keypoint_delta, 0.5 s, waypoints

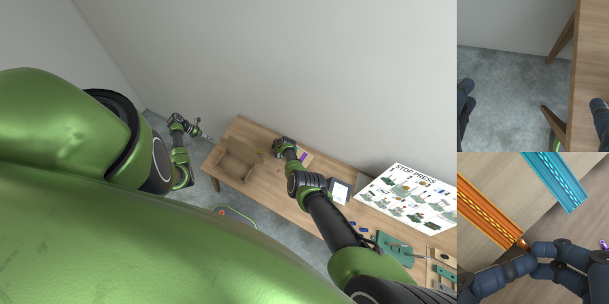R 333 954 441, 14 98 -11, 18 -14 -97, 0, tips 0 -4 128, 12 7 131, -12 2 129. L -180 875 557, 20 91 37, 88 0 -47, 126, tips 0 75 145, 12 -74 147, -12 -74 146. Base. Camera 981, 0 90 44, 100 0 0

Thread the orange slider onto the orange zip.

R503499504501501501501501501t500507496i500492496m500496498 L500500500t500500500i500500500m500500500 B500500500
